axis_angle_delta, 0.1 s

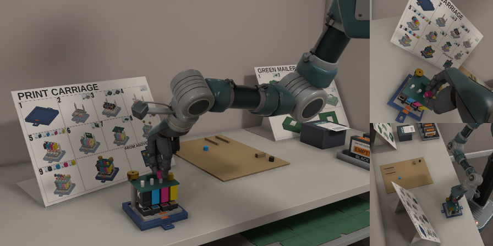R 454 -16 112, 0 -1 -100, 83 -56 0, 9, tips 15 34 124, 24 59 126, 6 57 125, -10 43 57, -22 42 52. Base. Camera 53 692 445, 42 -87 -26, -90 -44 1

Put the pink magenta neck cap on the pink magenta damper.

position: 0.1 0.0 -0.3; gripper: 0.0; thumb: 0.1 0.7 -0.2; index: -0.1 -0.4 -0.1; middle: 0.0 -0.4 -0.2; ring: 0.0 0.0 0.0; little: 0.0 0.0 0.0
base: 0.0 0.0 0.0
